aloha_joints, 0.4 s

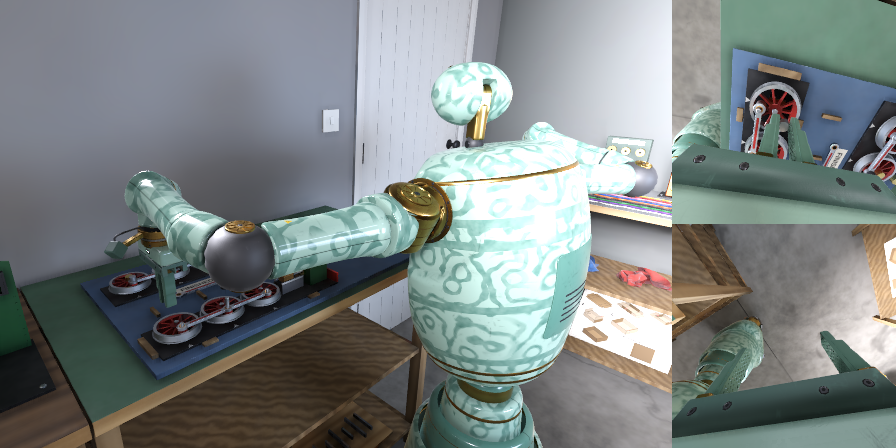R joints 106 135 -77 131 144 -130 -121, 169 -530 132, 2 -2 -100, -27 -96 1, 98. L joints 126 88 -110 95 -127 115 -122, 418 550 95, 1 0 -100, 100 0 1, 14. Torso joints 256. Base. Camera -324 817 508, 67 -66 -33, -70 -72 1
[2.200, 1.542, -1.923, 1.654, -2.219, 2.009, -2.130, 0.12, 1.841, 2.356, -1.341, 2.290, 2.517, -2.262, -2.113, 0.89, 0.256, 0.000, 0.000, 0.000]

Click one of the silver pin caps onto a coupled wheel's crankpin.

[2.186, 1.667, -1.903, 1.791, -2.271, 2.050, -2.126, 0.00, 1.841, 2.355, -1.341, 2.290, 2.517, -2.262, -2.113, 0.89, 0.256, 0.000, 0.000, 0.000]
